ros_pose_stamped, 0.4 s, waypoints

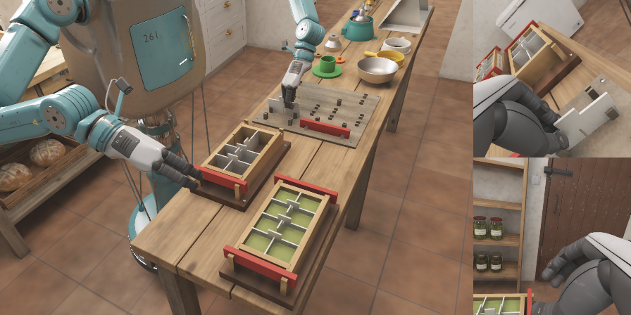R 558 -341 1059, 37 51 -78, 92 -29 24, 30, tips 15 24 124, 24 70 125, 6 69 125. L 407 236 859, 0 0 -100, -16 99 0, 0, tips 15 -37 125, 24 -52 126, 7 -53 126. Base. Camera 939 -640 1479, -51 58 -63, 78 62 -6
right_pose: {position: {x: 0.5581, y: -0.3410, z: 1.0591}, orientation: {x: -0.736, y: -0.588, z: -0.322, w: 0.091}}
right_gripper: {position: 0.0304}
right_thumb: {thumb_x: 0.0149, thumb_y: 0.0241, thumb_z: 0.1241}
right_index: {index_x: 0.0235, index_y: 0.0696, index_z: 0.1251}
right_middle: {middle_x: 0.0061, middle_y: 0.0694, middle_z: 0.1252}
left_pose: {position: {x: 0.4073, y: 0.2364, z: 0.8588}, orientation: {x: -0.082, y: 0.997, z: -0.002, w: 0.001}}
left_gripper: {position: 0.0000}
left_thumb: {thumb_x: 0.0153, thumb_y: -0.0374, thumb_z: 0.1249}
left_index: {index_x: 0.0242, index_y: -0.0519, index_z: 0.1261}
left_middle: {middle_x: 0.0065, middle_y: -0.0528, middle_z: 0.1255}
base: {forward: 0.0000, left: 0.0000, turn_left: 0.000}

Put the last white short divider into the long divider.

right_pose: {position: {x: 0.5583, y: -0.3411, z: 1.0590}, orientation: {x: -0.738, y: -0.585, z: -0.324, w: 0.093}}
right_gripper: {position: 0.0301}
right_thumb: {thumb_x: 0.0150, thumb_y: 0.0247, thumb_z: 0.1241}
right_middle: {middle_x: 0.0060, middle_y: 0.0695, middle_z: 0.1251}
left_pose: {position: {x: 0.4074, y: 0.2366, z: 0.9079}, orientation: {x: -0.082, y: 0.997, z: -0.001, w: 0.001}}
left_gripper: {position: 0.0005}
left_thumb: {thumb_x: 0.0161, thumb_y: -0.0479, thumb_z: 0.1224}
left_index: {index_x: 0.0230, index_y: -0.0504, index_z: 0.1236}
left_middle: {middle_x: 0.0066, middle_y: -0.0526, middle_z: 0.1237}
base: {forward: -0.0004, left: -0.0001, turn_left: 0.000}
